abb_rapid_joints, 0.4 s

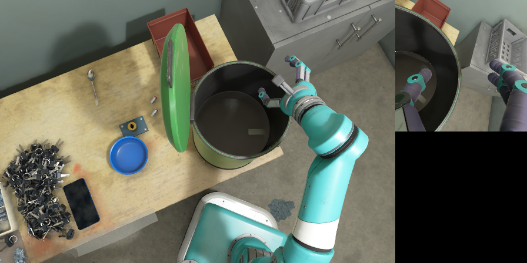R joints -10 6 67 4 74 1, 494 162 413, 61 48 -63, 80 -38 47, 74, tips 0 -46 122, 10 42 124, -10 42 123. Torso joints 402. Camera 197 234 1041, 18 8 -98, 37 -93 0
MoveAbsJ [-9.9,5.5,66.8,4.0,74.1,0.6], vmax, fine, tool0;
g_MoveTo 73.7;
Set_thumb [0.0,-46.1,122.5];
Set_index [9.7,42.1,123.5];
Set_middle [-9.7,41.9,123.4];
Set_torso [401.8];

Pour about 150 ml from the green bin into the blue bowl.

MoveAbsJ [-8.4,9.0,69.4,8.7,70.3,-2.0], vmax, fine, tool0;
g_MoveTo 52.9;
Set_thumb [0.0,-35.1,122.5];
Set_index [9.7,30.2,123.5];
Set_middle [-9.7,30.8,123.4];
